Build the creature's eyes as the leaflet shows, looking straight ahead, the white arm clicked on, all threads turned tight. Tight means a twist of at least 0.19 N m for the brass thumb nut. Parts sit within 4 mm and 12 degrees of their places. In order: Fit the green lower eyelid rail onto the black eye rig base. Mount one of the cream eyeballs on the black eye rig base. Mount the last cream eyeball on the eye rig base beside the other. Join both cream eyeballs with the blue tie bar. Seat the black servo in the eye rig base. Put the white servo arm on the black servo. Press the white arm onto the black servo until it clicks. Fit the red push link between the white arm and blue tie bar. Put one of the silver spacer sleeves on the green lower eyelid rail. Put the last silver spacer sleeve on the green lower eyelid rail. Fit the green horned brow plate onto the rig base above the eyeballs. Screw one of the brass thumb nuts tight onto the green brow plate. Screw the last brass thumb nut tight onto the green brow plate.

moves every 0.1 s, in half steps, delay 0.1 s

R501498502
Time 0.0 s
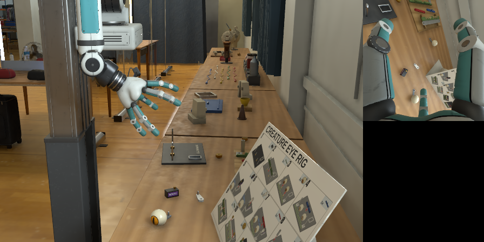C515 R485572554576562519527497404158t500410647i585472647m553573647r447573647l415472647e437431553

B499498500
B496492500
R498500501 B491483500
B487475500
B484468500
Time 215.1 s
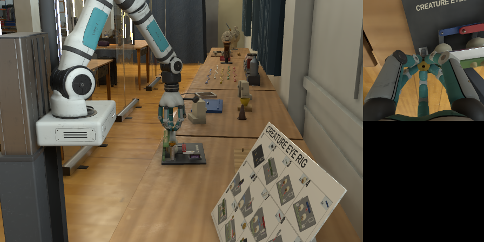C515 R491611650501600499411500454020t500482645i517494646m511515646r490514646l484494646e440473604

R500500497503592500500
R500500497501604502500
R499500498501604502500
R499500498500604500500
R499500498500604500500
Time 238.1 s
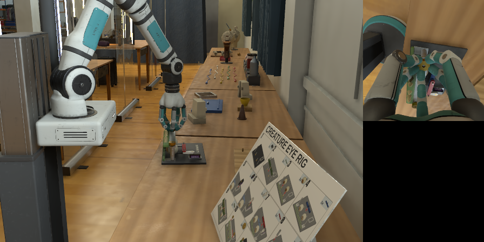C515 R491612650499600500565501424019t500482645i518494645m510515645r486510645l484494645e441473604

R499498498500602500500i486506492r507494496
R499496498500604500500
R499496498499604498500
R500498497499604498500
R500498497502588499500
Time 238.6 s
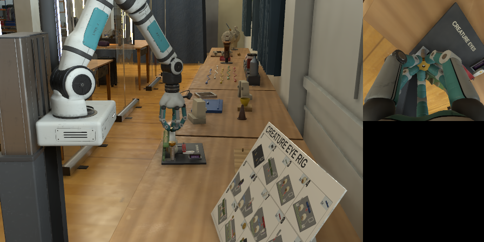C515 R491612650500600500472500404019t500482645i518494645m510514645r486510645l484494645e441473604

R500498497502546499500
Rt500506497i491504495m495491495r503496498l510501495
R499496498t500501499i498501499m499498499r501499499l502500499
R500496497500480500500t500499500i501500500m501500500r500501500l499500500
R500496497500440500500m501500500r500501500
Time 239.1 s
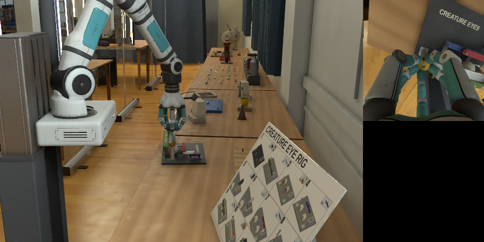C515 R491612650500600500447500416021t500481645i518494645m511515646r485510645l483494645e441473604

R499496498500408500500t500499500i501500500m501500500
R499496498502398499500i501499500m501501500r501501500l500500499
R499498498502396499500t500498499i502499500m501501499r500502499l499500499
R497498497500396500500i501499500m501501499l498500500
R497498497500396500500t500499500r501502499
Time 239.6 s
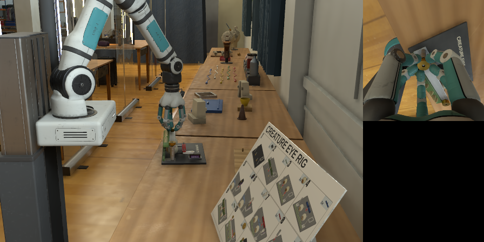C515 R491611650500600501531500405025t500479645i520493645m512517645r484512645l481493645e441473604

R499498498500398500500m501501500r500502500l498500500
R499500498500398500500t500499502i502500501m502502501r500505502l498499501
R499500498500396500500t500498501i503500501r500505502l497499501
R500498497500396500500t500497501r501505501
R500498497500396500500m501501501r501503501l498499501
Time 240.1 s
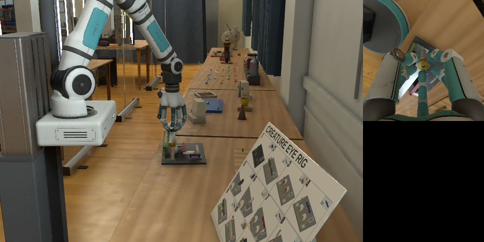C515 R491611650500600500596500473030t500477646i522493646m514519646r485517646l478493646e441473604

R499498498502396499500m501501501
R499498498502398499500i501500501
R497498497500398500500
R497498497499396498500
R499498498499396498500
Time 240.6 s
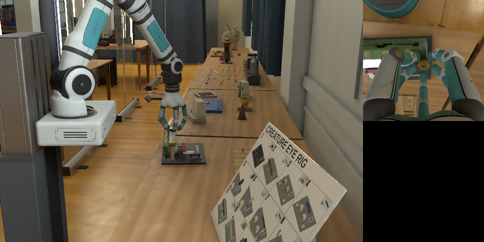C515 R491611650500600500575500566033t500475646i524493647m515520647r485520647l477492646e441473604

R499498498500396500500
R497500497500396500500i499497499
R496500495500398500500i498496499
R496498493500396500500i497490500
R499498496500396500500i499494500
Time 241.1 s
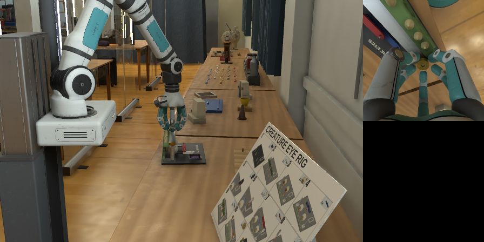C515 R491611650500600501487499599033t500475646i524495646m515520647r485520647l477492646e441473604

R499498498499396498500i500498500
R500500500499396498500
R499500498500398500500i501500501
R499498498500398500500i501501501
R499498498502396499500m501501500
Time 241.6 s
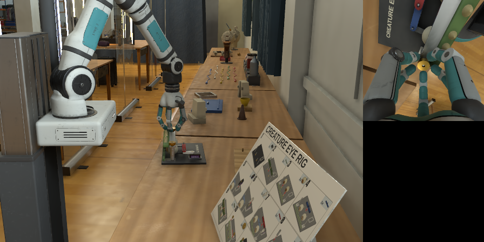C515 R491611650500600500410500544033t500475646i524492646m514520646r485520647l477492646e441473604

R499498498502396499500t500501500i499501500m500499500r502498500l501501500
R499498498500396500500t500504500i495501500m497496500r503496500l504502500
R499500498500402500500i495501500r503496500
R499500498500436500500t500504500i495502500m497496500r504496499l505501500
Rt500501500i498501499m500499499r505499498l501500499
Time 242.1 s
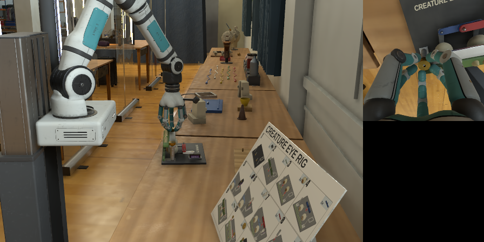C515 R491611651500600500411500454027t500479646i520493647m512517646r483515648l480494647e441473604

Rt500503498i493502496m497495497r509496496l506502497
R499498496502500499500t500507496i487504492m493489493r513491492l511504493
R499498496t500511494i483506490m490485490r517487489l515505491
Rt500509495m491486491r514491492
Rr511492493
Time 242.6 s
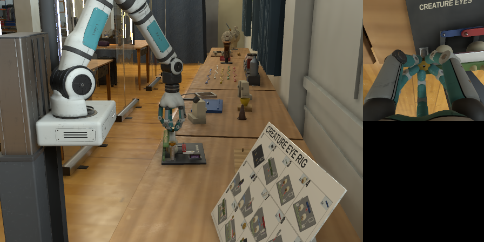C515 R491612651500600501414500449019t500482645i517494645m510515645r487510645l484495644e441473604

hold
R499496496500506500500t500510495i483506490m491485490r512491492l516504491
R499496496500540500500t500511494i481507488m490483488r513489491l517504489
R499496496500578500500l518504489
R499496496500598500500
R497496497498604501500
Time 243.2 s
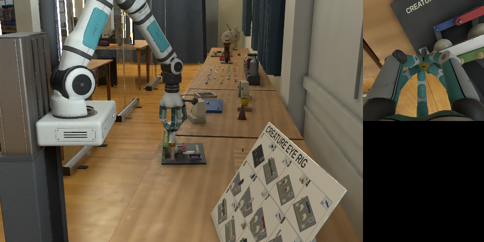C515 R491612651500600501401500485019t500483644i517493645m510515645r487510645l484495644e441473604

R497496497498604501500i481508488r512489491
R497496497500602500500
R497496497500602500500
R497496497500604500500
R497496497500602500500
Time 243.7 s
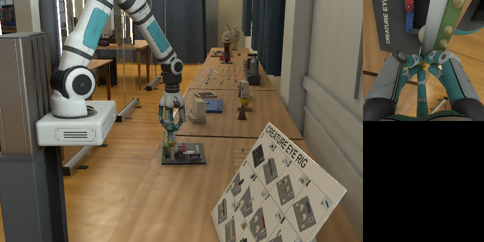C515 R491612650500600501432500573019t500483644i517493645m510515645r487510645l484495644e441473604

R497496497500600500500
R497498497500600500500
R497498497501602502500i482509488m490482488r511489492l518503489
R499496498501602502500
R497496500500600500500
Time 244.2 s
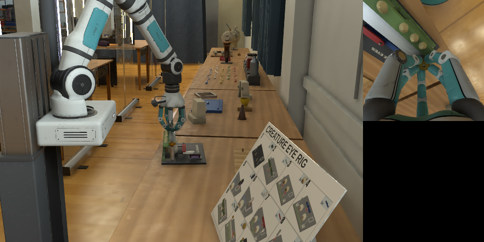C515 R491612650500600501522499598019t500483644i517493645m510515645r486510645l484495644e441473604

R497496500500600500500
R499498498500602500500
R499498498500602500500
R499496498500600500500
R499496498503594500500i483509489m490483489r510490493l518502490
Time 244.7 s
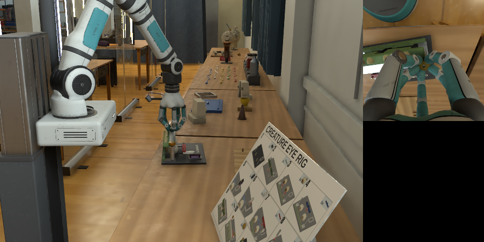C515 R491612650500600500592500538019t500483644i517494645m510515645r486510645l484495644e441473604

R499496498502558499500t500509495i485509490m491485490r508492494l516501491
R499496498500520500500t500507496i488508492m493487492r506495496l513500493
Ri486508492m493486491r507494496l514500493
Rt500509495i484508490m491484489r508492494l516501491
R499496498502506499500t500512493i481510487m489482487r510489492l519502489
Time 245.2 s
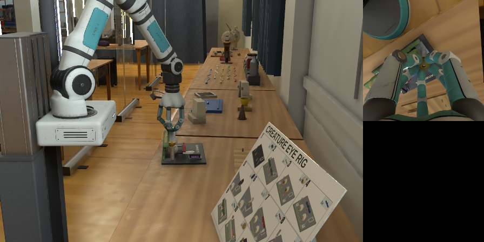C515 R491612650500600500600500504019t500482645i518493646m511514645r486510645l484494644e441473604

R497498500502544499500
R497498500500584500500
R500496500500600500500
R500496500500600500500t501510495i483509489m491484489r508491494l517501490
R500496500502570499500t501511494i481510488m489482488r509490493l519501489
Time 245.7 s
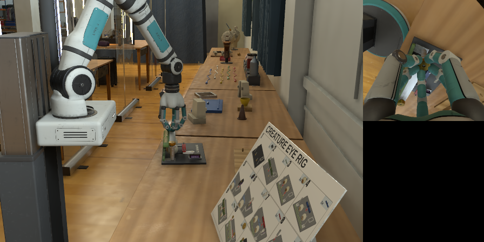C515 R491612650500600500584500445019t500483644i517493645m511514645r487510645l484495644e441473604

R500496500502528499500t501511494i482512487m488483487r508489492
Rt501511494m487484487l520499489
Rt501511494i482514487m486484487r507488492
R500498500500502500500
R500498500500522500500t501511494l520498489
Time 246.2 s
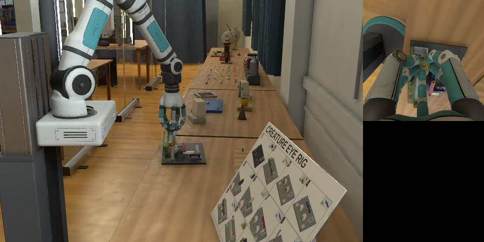C515 R491612650500600500570500429018t500483644i517492645m512513645r487511645l484496644e441473604

R500496500502546499500
R500496500502560499500t501511494i482514487m486484487r506488493l520497489
R500498500500560500500
R500498500500542500500t501511494m485485487r505487493l521496489
hold
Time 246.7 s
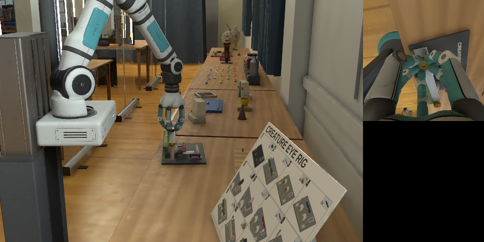C515 R491612650500600500534500406019t500483644i517493645m511514645r487510645l484495644e441473605

hold
Rt501509495i483511489m487487489r505489494l518498490
Rt500504498i493505496m494494496r502495497l508499496
Rt500499500i501500500m501500500r500501500l500499500
Rl500499500
Rt500499500m500501500r499500500l500499500
Ri501501500r499500500l500499500
Rt500498500i502500500m501502500r498501500l498498500
Rm501502499
Rm501501499r498501499l499498499
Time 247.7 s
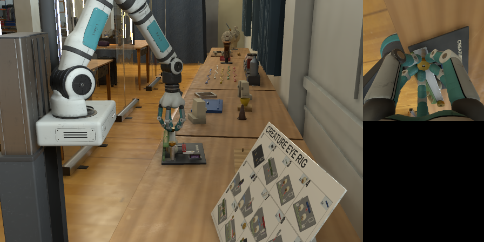C515 R491612650500600500531500405024t500480645i520492646m513516646r485513646l480495645e441473604

Rt500500499
Rt500501500
Rt500499501i501500500m501501501r500503501l499500501
Rt500497501i502500500m501502501r501505501l498499501
Rt500497501m501503501r501505501l497499501
Rr501504501l498499501
Rt500499501r500504501
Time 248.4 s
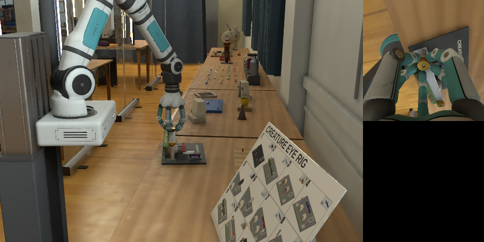C515 R491612650500600500531500405031t500477646i522492646m515519646r485518646l478493645e441473604

Rl499500501
R500494497r500503501
R500486497l498500501
R499476496502500499500t500497500i504499501m502503501r498503501l496499501
R499464496503500497500t500493500i507498500m504506500r496505500l493498500
R502454490503500495500t500490500i510498500m505508500r494507500l491497500
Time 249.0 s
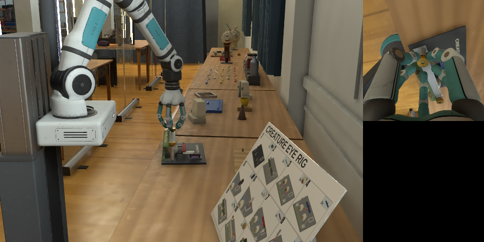C515 R491608650501600501531500405036t500474646i524491646m516521646r485522647l475492647e439472603

R506446482507500489500t500489500i511497500m506509500r494508500l489496500
R508442478511500485500t500489500i511497500m507510500r493509500l489496500
R509442474513500484500t500491500i509497500r494508500l491497500
R513444471512500483500m504505500
R514446473512500483500
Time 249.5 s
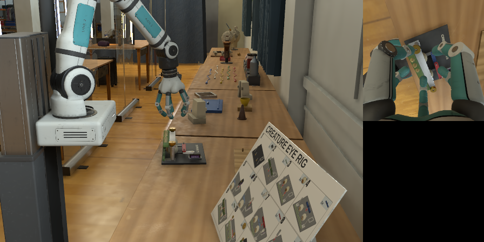C515 R494593645513599510531505405066t500458646i539487646m524533646r476533647l461487647e427466591

R511450475512500483500
R508458478510500484500
R507466481508500488500
R507474486506502492500
R505482491503502495500
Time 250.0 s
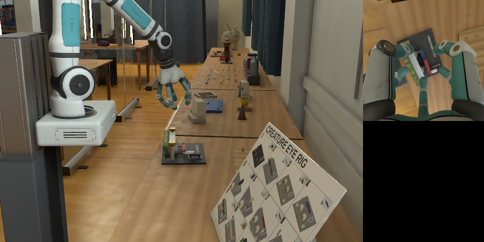C515 R497581640526595519532510406070t500457646i541487646m525534646r474535647l459487647e414464580

R502490493
hold
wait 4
R502500499
hold
hold
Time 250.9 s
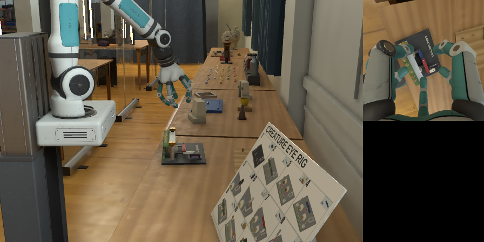C515 R498580639528594520531510406070t500457646i541487646m525534646r474535647l459487647e412464578

R499498498
hold
hold
hold
hold
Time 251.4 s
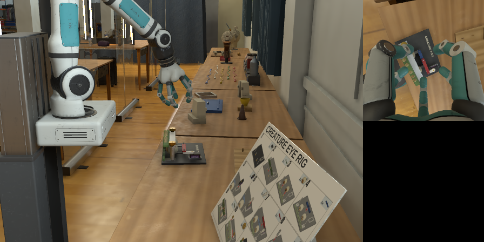C515 R498580639528594520531510406070t500457646i541487646m525534646r474535647l459487647e412464578

hold
hold
hold
hold
hold
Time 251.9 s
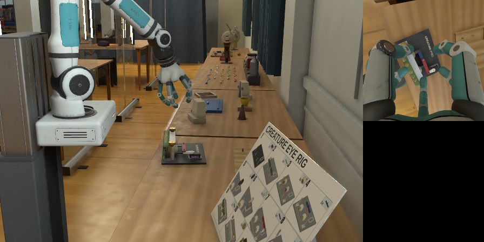C515 R498580639528594520531510406070t500457646i541487646m525534646r474535647l459487647e412464578

done
